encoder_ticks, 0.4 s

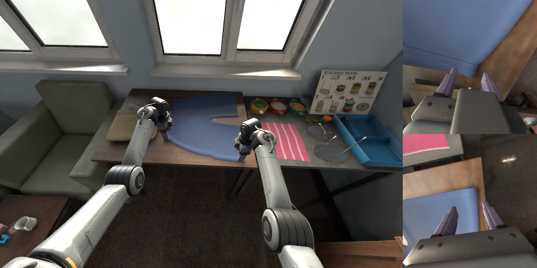R joints 55 -12 -6 37 -33 -94 -59, 661 -51 841, 0 0 -100, -97 -26 0, 58. L joints 51 10 13 45 -29 -98 -62, 666 376 841, 0 0 -100, -97 -26 0, 59. Torso joints 378. Base. Head 18 52. Camera 231 23 1505, 58 19 -79, 31 -95 0
2678,1911,1985,2471,1668,980,1380,58,2630,2165,2199,2561,1713,934,1343,59,378,0,0,2048,2253,2640

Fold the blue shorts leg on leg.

2687,1920,1960,2419,1691,1031,1364,58,2625,2174,2174,2528,1723,974,1344,59,378,0,0,2048,2252,2640
